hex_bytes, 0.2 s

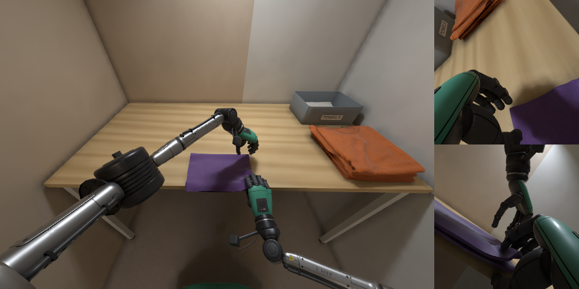R 121 498 318, -5 57 82, -4 -82 57, 37, tips 15 21 124, 21 73 126, 4 73 126, -12 74 121, -27 76 109. L 124 452 462, -5 99 10, -99 -3 -17, 38, tips 15 -20 124, 21 -73 125, 4 -73 125, -13 -74 121, -28 -76 109. Base. Head 0 34. Camera 505, 0 66 75, 100 0 0

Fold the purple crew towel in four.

8008008008008008009D38008008008008008008008008008008008008008008007FE7F380A7F580980C9B4800800800800800800800800800800800800800800800800800800800800
